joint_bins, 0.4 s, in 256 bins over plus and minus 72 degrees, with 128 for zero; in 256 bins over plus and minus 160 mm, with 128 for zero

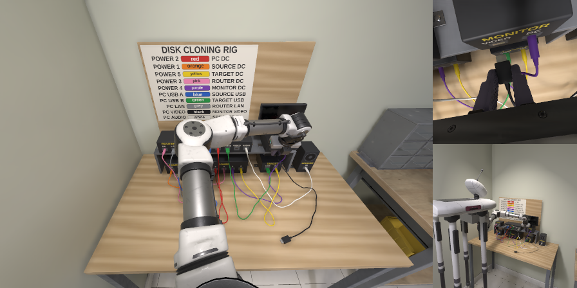R joints -26 103 97 92 -79 -76 -79, 851 -167 187, 41 6 -91, 18 -98 1, 20. Torso joints 668. Base. Camera 255 14 672, 78 13 -61, 16 -99 0

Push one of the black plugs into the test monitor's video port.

129 127 129 124 129 129 132 0 128 128 128 128
